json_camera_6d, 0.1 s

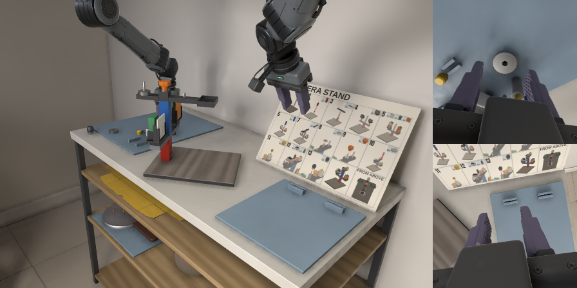R 197 -97 841, 35 65 68, 69 31 -65, 43. L -196 -102 1365, -4 92 40, 100 6 -2, 58. Base. Camera 511, 4 -92 -39
{"right": {"position": [0.197, -0.097, 0.841], "rotation": [0.633, -0.695, 0.340, 0.691, 0.310, -0.653], "gripper": 0.043}, "left": {"position": [-0.196, -0.102, 1.365], "rotation": [0.042, -0.394, 0.918, 0.998, 0.055, -0.022], "gripper": 0.058}, "base": [0.000, 0.000, 0.000]}

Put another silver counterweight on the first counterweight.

{"right": {"position": [0.197, -0.097, 0.841], "rotation": [0.633, -0.695, 0.340, 0.691, 0.310, -0.653], "gripper": 0.043}, "left": {"position": [-0.196, -0.084, 1.372], "rotation": [0.051, -0.393, 0.918, 0.998, 0.059, -0.030], "gripper": 0.058}, "base": [0.000, 0.000, 0.000]}
